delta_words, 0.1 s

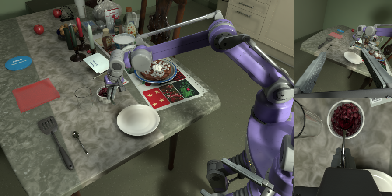R -179 776 879, -24 96 15, 90 17 40, 8. L 165 531 307, -70 12 70, 62 -39 68, 80. Camera 845, 0 67 75, 100 0 0

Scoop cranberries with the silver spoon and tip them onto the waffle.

R right 3 down 4 near 7 tipaway 6 tipleft 3 close 8 L right 0
